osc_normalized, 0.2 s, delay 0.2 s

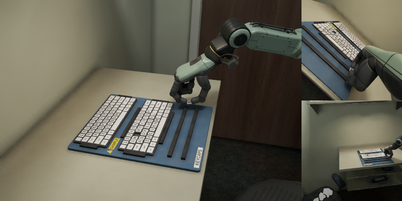R 368 350 30, 0 -1 -100, 85 53 -1, 2, tips 22 40 128, 24 70 131, 8 53 80, -13 49 71. Base. Camera -91 1157 537, 53 -70 -47, -80 -61 0

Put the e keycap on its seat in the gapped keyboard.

[0.057, 0.351, -0.001, 0.011, 0.000, -0.105, 1.00, 0.001, 0.007, -0.002, 0.002, -0.009, -0.002, 0.000, -0.001, -0.010, 0.000, 0.006, -0.009, 0.000, 0.000, 0.000]
